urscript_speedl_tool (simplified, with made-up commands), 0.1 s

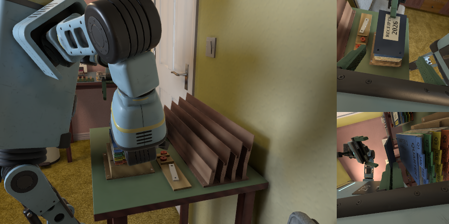R -121 315 759, -27 16 95, 5 99 -15, 2. L -173 245 935, 15 67 -73, -98 0 -20, 110. Base. Camera 470, 1 31 95, 100 -2 0

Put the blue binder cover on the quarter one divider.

right: speedl(in_tool([-0.009, 0.007, 0.011, 0.00, 0.00, 0.00]), a=5)
right: rq_move(255)
left: speedl(in_tool([0.000, 0.000, 0.000, 0.00, 0.00, 0.00]), a=5)
left: rq_move(0)
set_base([0.000, 0.000, 0.00])
